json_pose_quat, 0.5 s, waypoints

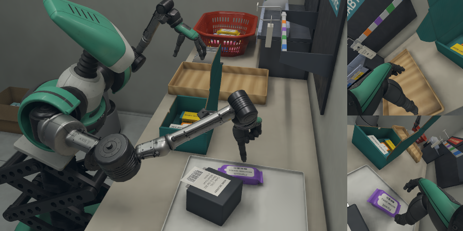R 679 -123 894, 18 2 -98, -8 100 1, 73, tips 15 3 124, 24 91 125, 6 91 125, -10 40 66, -22 39 60. L 400 421 953, 0 0 -100, -100 0 0, 96, tips 15 12 123, 21 -106 124, 4 -106 125, -13 -107 122, -28 -104 102. Base. Camera 699 -1048 1521, -21 84 -50, 97 24 0
{"right": {"position": [0.679, -0.123, 0.894], "rotation": [0.090, -0.038, 0.995, 0.008], "gripper": 0.073, "thumb": [0.015, 0.003, 0.124], "index": [0.024, 0.091, 0.125], "middle": [0.006, 0.091, 0.125], "ring": [-0.010, 0.040, 0.066], "little": [-0.022, 0.039, 0.060]}, "left": {"position": [0.400, 0.421, 0.953], "rotation": [0.000, 0.707, -0.707, 0.000], "gripper": 0.096, "thumb": [0.015, 0.012, 0.123], "index": [0.021, -0.106, 0.124], "middle": [0.004, -0.106, 0.125], "ring": [-0.013, -0.107, 0.122], "little": [-0.028, -0.104, 0.102]}, "base": [0.000, 0.000, 0.000]}

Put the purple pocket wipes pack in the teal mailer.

{"right": {"position": [0.675, -0.123, 0.800], "rotation": [0.090, -0.042, 0.995, 0.008], "little": [-0.021, 0.039, 0.060]}}
